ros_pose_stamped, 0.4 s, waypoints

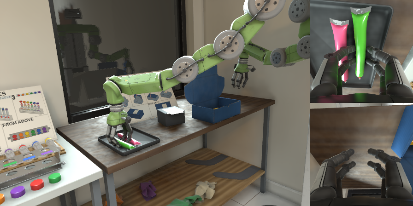R 507 -361 137, 16 0 -99, 1 100 0, 31, tips 19 -24 147, 18 23 146, -18 24 147, -18 -23 147. L 528 544 19, 1 0 -100, -4 100 0, 24, tips 18 20 147, 18 -21 147, -18 -21 147, -18 20 147. Base. Camera -329 1007 426, 76 -60 -24, -63 -78 -7
right_pose: {position: {x: 0.5065, y: -0.3610, z: 0.1366}, orientation: {x: 0.006, y: 0.997, z: -0.001, w: 0.081}}
right_gripper: {position: 0.0314}
right_thumb: {thumb_x: 0.0187, thumb_y: -0.0240, thumb_z: 0.1465}
right_index: {index_x: 0.0184, index_y: 0.0234, index_z: 0.1464}
right_middle: {middle_x: -0.0184, middle_y: 0.0237, middle_z: 0.1467}
right_ring: {ring_x: -0.0184, ring_y: -0.0235, ring_z: 0.1466}
left_pose: {position: {x: 0.5283, y: 0.5445, z: 0.0189}, orientation: {x: -0.019, y: 1.000, z: -0.001, w: 0.003}}
left_gripper: {position: 0.0243}
left_thumb: {thumb_x: 0.0184, thumb_y: 0.0195, thumb_z: 0.1468}
left_index: {index_x: 0.0184, index_y: -0.0208, index_z: 0.1466}
left_middle: {middle_x: -0.0184, middle_y: -0.0212, middle_z: 0.1467}
left_ring: {ring_x: -0.0184, ring_y: 0.0202, ring_z: 0.1467}
base: {forward: 0.0000, left: 0.0000, turn_left: 0.000}

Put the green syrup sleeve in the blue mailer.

right_pose: {position: {x: 0.5068, y: -0.3607, z: 0.1366}, orientation: {x: 0.006, y: 0.997, z: -0.002, w: 0.081}}
right_gripper: {position: 0.0316}
right_thumb: {thumb_x: 0.0187, thumb_y: -0.0236, thumb_z: 0.1470}
right_index: {index_x: 0.0184, index_y: 0.0238, index_z: 0.1465}
right_middle: {middle_x: -0.0184, middle_y: 0.0240, middle_z: 0.1468}
right_ring: {ring_x: -0.0184, ring_y: -0.0238, ring_z: 0.1467}
left_pose: {position: {x: 0.5389, y: 0.5443, z: 0.0198}, orientation: {x: -0.019, y: 1.000, z: 0.000, w: 0.003}}
left_gripper: {position: 0.0108}
left_thumb: {thumb_x: 0.0184, thumb_y: 0.0129, thumb_z: 0.1448}
left_index: {index_x: 0.0184, index_y: -0.0132, index_z: 0.1446}
left_middle: {middle_x: -0.0184, middle_y: -0.0126, middle_z: 0.1448}
left_ring: {ring_x: -0.0184, ring_y: 0.0119, ring_z: 0.1448}
